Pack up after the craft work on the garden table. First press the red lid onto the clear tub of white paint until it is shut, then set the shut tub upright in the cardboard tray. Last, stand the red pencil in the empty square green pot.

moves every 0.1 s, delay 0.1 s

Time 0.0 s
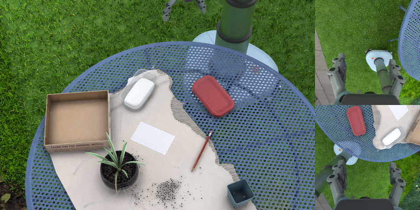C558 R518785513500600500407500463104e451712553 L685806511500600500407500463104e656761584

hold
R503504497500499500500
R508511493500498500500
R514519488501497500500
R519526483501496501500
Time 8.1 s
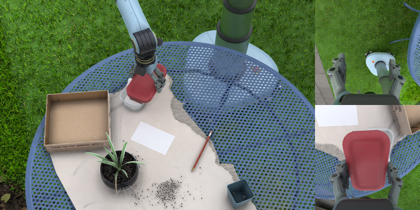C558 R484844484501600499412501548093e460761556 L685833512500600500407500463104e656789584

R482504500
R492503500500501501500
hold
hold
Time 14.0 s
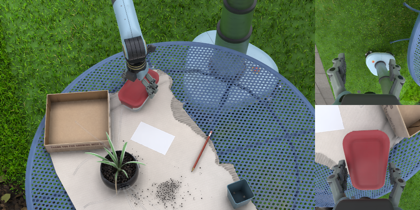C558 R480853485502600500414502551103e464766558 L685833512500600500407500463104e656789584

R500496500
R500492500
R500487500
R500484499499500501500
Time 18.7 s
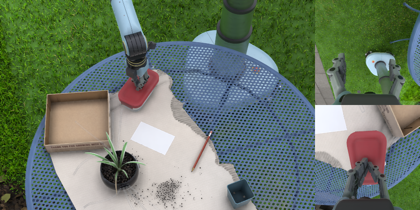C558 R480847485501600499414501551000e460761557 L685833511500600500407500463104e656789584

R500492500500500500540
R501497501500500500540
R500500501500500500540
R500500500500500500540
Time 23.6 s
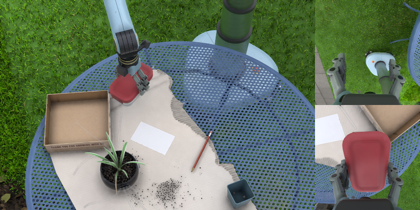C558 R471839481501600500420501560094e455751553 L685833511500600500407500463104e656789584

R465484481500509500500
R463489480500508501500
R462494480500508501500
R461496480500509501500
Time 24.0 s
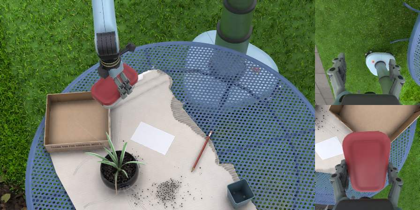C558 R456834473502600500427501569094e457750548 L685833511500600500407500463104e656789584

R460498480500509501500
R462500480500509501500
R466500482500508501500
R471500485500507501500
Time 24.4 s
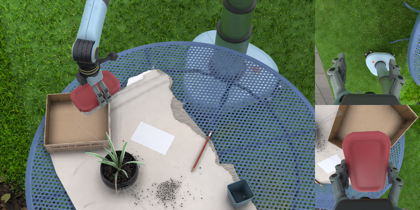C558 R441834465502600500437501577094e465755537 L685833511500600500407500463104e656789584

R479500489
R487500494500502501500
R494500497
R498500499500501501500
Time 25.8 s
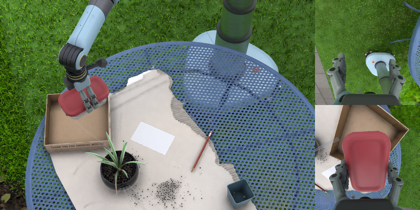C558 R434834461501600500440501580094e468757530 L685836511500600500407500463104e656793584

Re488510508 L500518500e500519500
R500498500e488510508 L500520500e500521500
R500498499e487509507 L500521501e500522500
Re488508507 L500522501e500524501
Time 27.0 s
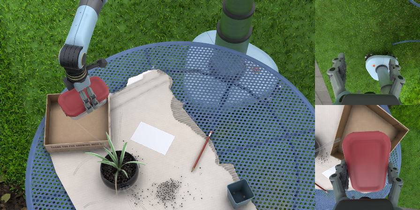C558 R434834461501600500440501580094e456765537 L685861511500600500407500463104e656818584

L500507500e500508500
hold
hold
hold
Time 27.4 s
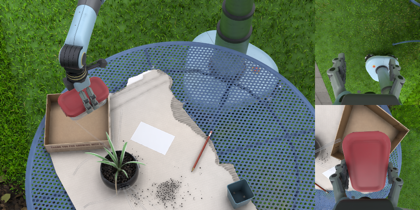C558 R434834461501600500440501580094e455765537 L685863511500600500407500463104e656821584

hold
R496501499
R493504497500501500500
R489511496500502499500
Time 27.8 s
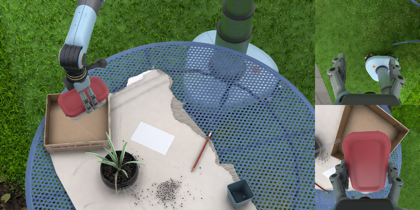C558 R433835461501600500440501580094e457767536 L685863511500600500407500463104e656820584

R488518495500502500500
R489525495500502500500
R491529495
R494529497
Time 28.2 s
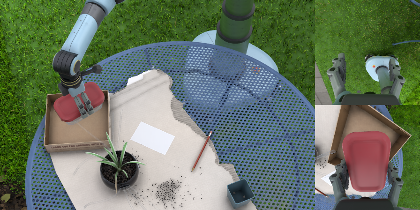C558 R429841459502600499442502582094e462773530 L685863511500600500407500463104e656820584

R497526499
R499521501500500501500
R500515501
R500509501
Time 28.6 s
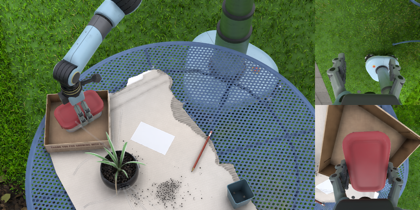C558 R428853458502600499443502582094e471777522 L685863511500600500407500463104e656820584

R500505500
hold
hold
hold
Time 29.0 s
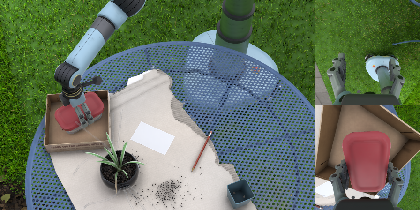C558 R427854458501600499443501582094e472776520 L685863512500600500407500463104e656820584

R500503502500500499510
R500502502
R500499502
R501493500
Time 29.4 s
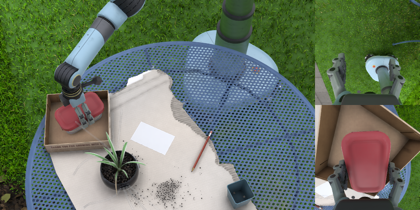C558 R427855458502600499443502582104e471777521 L685863511500600500407500463104e656820584

R501482499
R503474498500499500460
R509465498500497500460
R518463497499496499460
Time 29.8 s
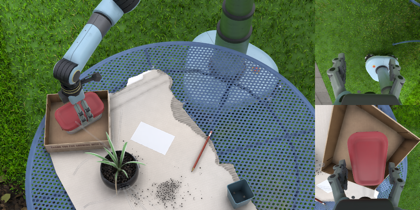C558 R429845457501600499442501581090e466776527 L685863511500600500407500463104e656820584

R532466494499494499460
R544474493499493498460
R554485492500493498460
R558493491500493498468
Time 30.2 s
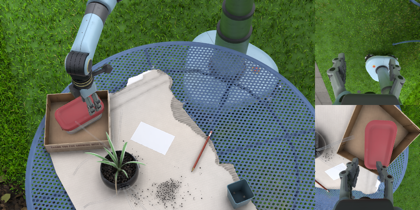C558 R445835455502600498435502576033e460772534 L685863511500600500407500463104e656820584

R560498490499492498500
R561499490499492498500
R561500490499492498500
R562500490499493498500
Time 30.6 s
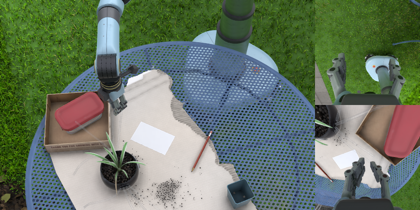C558 R469834451503600498427504568016e465780532 L685863511500600500407500463104e656820584

R561501490499493498500
R561501490500493498500
R561501490500492498500
R561500490499492499500
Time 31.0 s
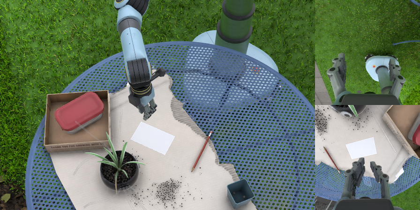C558 R493834446506600497421506560016e478791525 L685863511500600500407500463104e656820584

R560500491499492499500
R560500491499493499500
R560502491499493499500
R559504491499493499500
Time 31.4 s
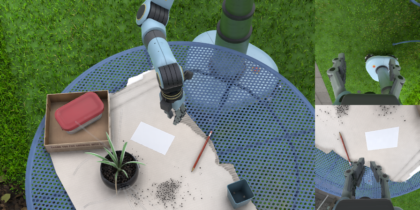C558 R517834442507600496415508552016e497800519 L685863511500600500407500463104e656820584

R555510492499493499500
R549517493499494499500
R538526495500496499500
R526533497500497499500
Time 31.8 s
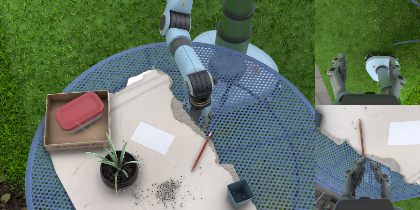C558 R537840438508600496411509545016e514804516 L685863511500600500407500463104e656820584

R514536499
R506535500
R502527500
R500518501499500500500
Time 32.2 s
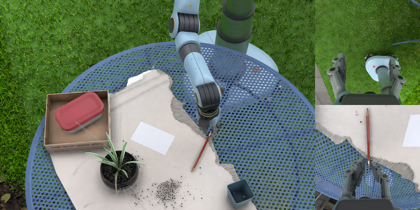C558 R541854437509600497411510544016e519806517 L685863511500600500407500463104e656820584

R499508500
R499503500
R500500500
hold
hold
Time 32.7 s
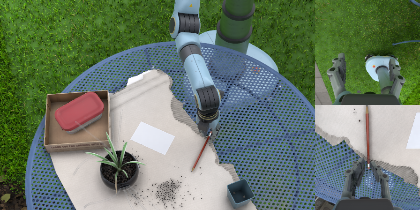C558 R541856437509600496410510543016e519807518 L685863511500600500407500463104e656820584

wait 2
R499503500
R499508500
R499513500
R500515500
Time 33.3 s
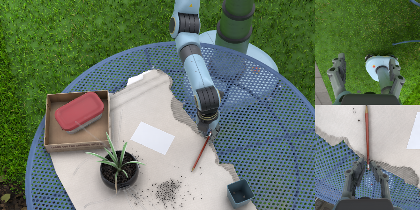C558 R541858437509600496410510543016e520807518 L685863511500600500407500463104e656820584

R500514501
R500512501
R499508500500500501500
R500505500
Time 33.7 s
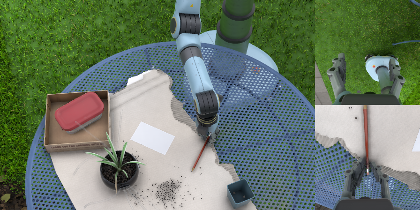C558 R541863437509600496410510544016e521807518 L685863511500600500407500463104e656820584

hold
hold
R501502499
R501500499500500499483
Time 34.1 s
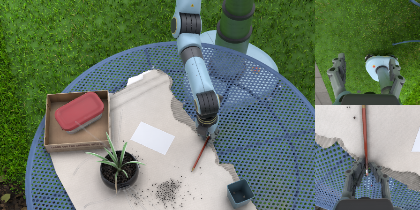C558 R540864438507600496410508544015e521807518 L685863512500600500407500463104e656820584

hold
hold
hold
hold
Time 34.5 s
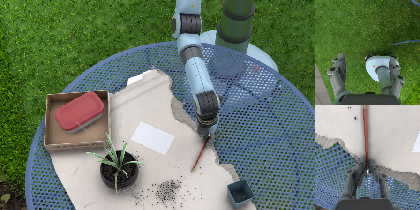C558 R541864437508600496410509544007e521807518 L685863511500600500407500463104e656820584

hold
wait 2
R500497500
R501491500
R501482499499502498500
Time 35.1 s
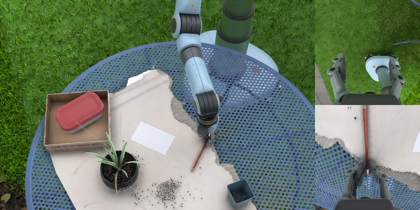C558 R541863437508600496410509544007e520807518 L685863511500600500407500463104e656820584

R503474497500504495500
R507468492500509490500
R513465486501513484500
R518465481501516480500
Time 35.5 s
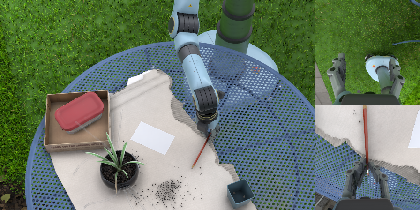C558 R543852435517598494416518551008e517804516 L685863511500600500407500463104e656820584

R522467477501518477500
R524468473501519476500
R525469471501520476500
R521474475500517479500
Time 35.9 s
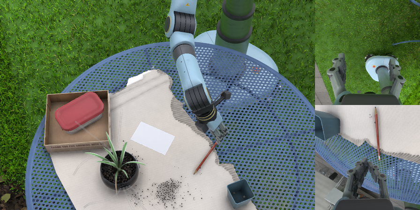C558 R552839426545589488440539569000e515798510 L685863511500600500407500463104e656820584

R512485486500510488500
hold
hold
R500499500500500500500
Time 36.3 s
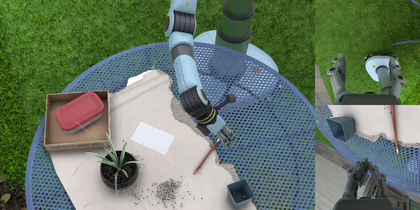C558 R556834420555581483455547576000e515797509 L685863511500600500407500463104e656820584

R500502500 L500503500
R500510500e500510500 L500510501e500510500
R500520501e499521500 L500519501e500520500
R500525501e498527500 L499524501e500526500
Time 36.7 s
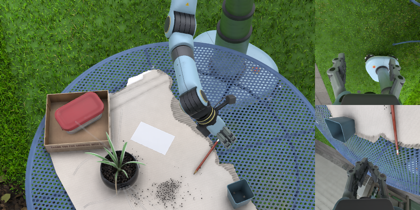C558 R556838420555582483455547576000e515800509 L685867512500600501407500463104e656824584

R500520500e498525499 L500520500e500524499
R500512500e499518499 L500512500e500517499
hold
hold
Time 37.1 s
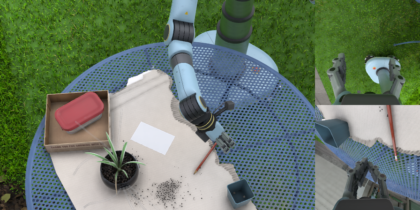C558 R556844420555581483455547576000e514808509 L685873511500600500407500463104e656831584

hold
hold
hold
R499501502500498503516 L500500500
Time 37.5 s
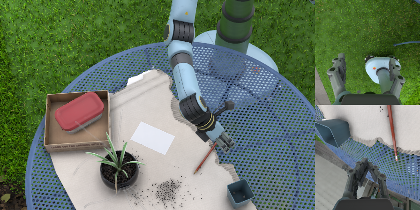C558 R556844420555581483455547576000e514808509 L685873511500600500407500463104e656831584

R497502504501496507500
R495504507502494513500
R493506510502491517500
R491507512502489521500
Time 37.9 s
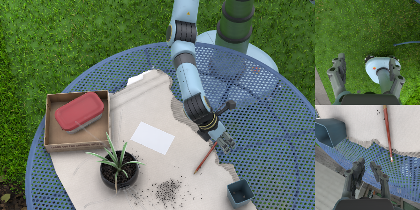C558 R554845423543589488442537573016e518807507 L685873511500600500407500463104e656831584

R490509513503487524500
R490510513503487525500
R490511513503488523500
R490514513502491518500
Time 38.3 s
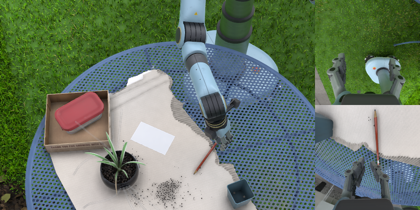C558 R550850428514599497423513562016e527807507 L685873511500600500407500463104e656831584

R491515512502493513500
R493514509501496508500
R496511506
R497506503500500501500
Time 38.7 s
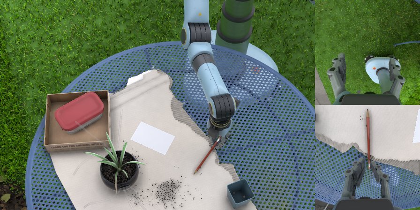C558 R547855431501600499418502557016e529810509 L685873511500600500407500463104e656831584

R498503502
hold
R500500500
hold
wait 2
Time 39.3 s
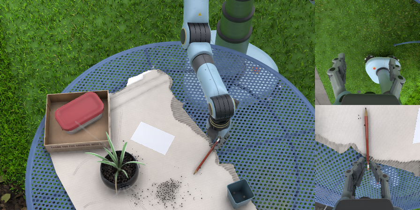C558 R547856431501600499418501558016e529810509 L685873511500600500407500463104e656831584

R500503501
R500508501
R499513500500500501500
R499515500
R499514500
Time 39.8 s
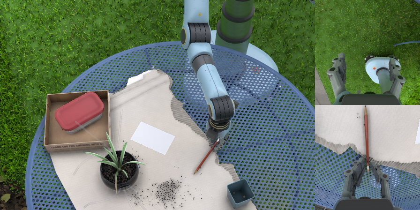C558 R547860431500600499418501558016e530811509 L685873511500600500407500463104e656831584

R500511501
R500507500
R500504500
R500502500
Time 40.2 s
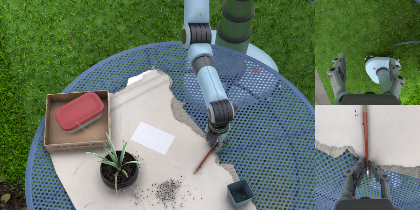C558 R547864431500600499418501558016e530811510 L685873511500600500407500463104e656831584

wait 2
R500501500
R500501500500499500492
R500500500500499500492
R500500500500500500486
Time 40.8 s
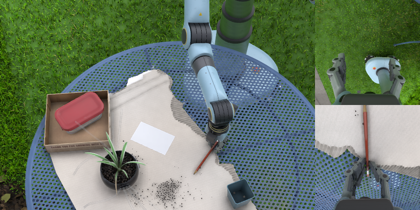C558 R547864431500600499418501557010e530811510 L685873511500600500407500463104e656831584

hold
hold
hold
hold
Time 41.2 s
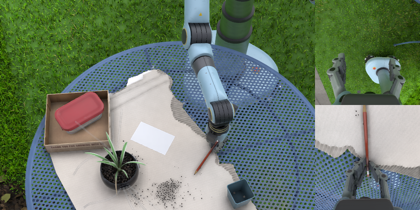C558 R547864431500600499418501557007e530811510 L685873511500600500407500463104e656831584

hold
R500497501
R500493500500501499500
R500487500500502496500
R501480499500504493500
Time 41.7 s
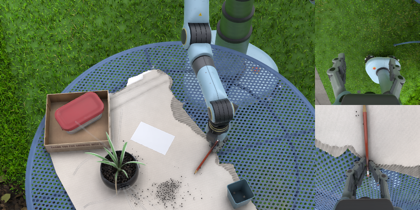C558 R547861431502600499419503558007e529811510 L685873511500600500407500463104e656831584

R503473498499508490500
R505468495499511486500
R508465492498514481500
R510464489498516477500
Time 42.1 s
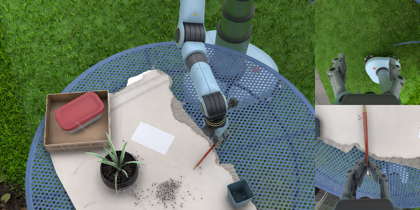C558 R549849430520598495429518568007e522810509 L685873511500600500407500463104e656831584

R512465486498518476500
R514466483498518476500
R517469479498518475500
R519471476497518475500
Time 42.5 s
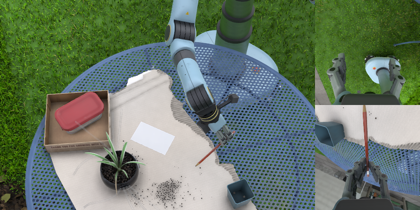C558 R554836423548586484457539581007e514807508 L685873511500600500407500463104e656831584

R520474474497518475500
R521476472497518476500
R521478471498519476500
R522478471498519476500
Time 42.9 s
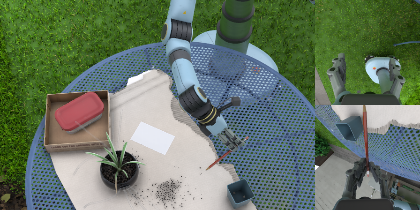C558 R563826412568565467493550586007e513806508 L685873511500600500407500463104e656831584

R521479471497519476500
R521479470497518476500
R521481470497517477500
R520482471497516480500
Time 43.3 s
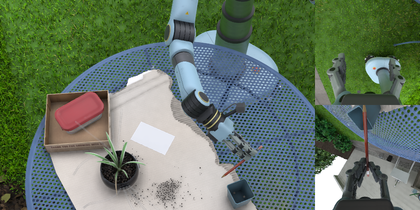C558 R570818402575543451526550583007e515807508 L685873511500600500407500463104e656831584

R518486475498513484500
R515490479498510488500
R511494485499506493500
R507497490499504496500
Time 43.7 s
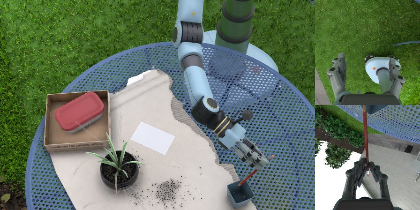C558 R577813391574525437549544575007e523806506 L685873511500600500407500463104e656831584

R504498495
hold
hold
hold
